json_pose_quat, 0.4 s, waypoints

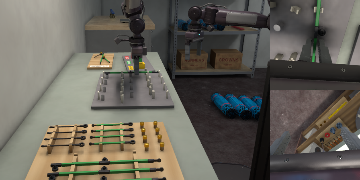R 352 -149 81, 0 0 -100, 0 100 0, 110. L 478 155 43, 0 0 -100, 65 -76 0, 15. Base. Camera -298 1130 412, 59 -73 -35, -78 -63 0
{"right": {"position": [0.352, -0.149, 0.081], "rotation": [0.001, 0.000, -1.000, 0.001], "gripper": 0.110}, "left": {"position": [0.478, 0.155, 0.043], "rotation": [0.000, 0.938, 0.348, 0.001], "gripper": 0.015}, "base": [0.000, 0.000, 0.000]}

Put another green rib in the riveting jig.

{"right": {"rotation": [0.001, 0.000, -1.000, 0.000]}, "left": {"position": [0.478, 0.155, 0.068], "gripper": 0.014}}
